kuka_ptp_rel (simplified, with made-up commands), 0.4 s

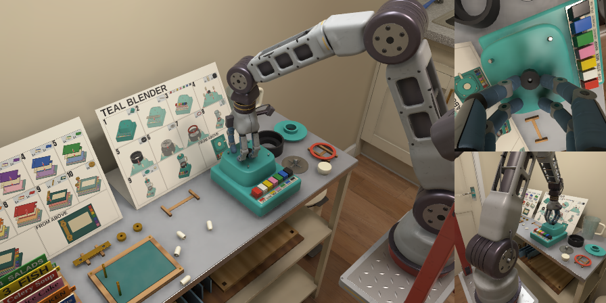R joints -18 24 103 -1 54 -143, 817 163 119, -1 -1 -100, -95 32 1, 24, tips 18 -19 147, 18 21 147, -18 19 146, -18 -19 146. Torso joints 314. Base. Camera 139 881 924, 56 -54 -63, -68 -73 2

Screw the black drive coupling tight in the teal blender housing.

PTP_REL {A1 1.91, A2 0.85, A3 -1.27, A4 0.92, A5 0.42, A6 47.00}
GRIP(6.3)
SET_thumb({thumb_x 0.7, thumb_y 7.3, thumb_z -2.9})
SET_index({index_x 0.0, index_y -10.1, index_z -3.9})
SET_middle({middle_x 0.0, middle_y -8.8, middle_z -3.2})
SET_ring({ring_x 0.0, ring_y 8.6, ring_z -3.2})
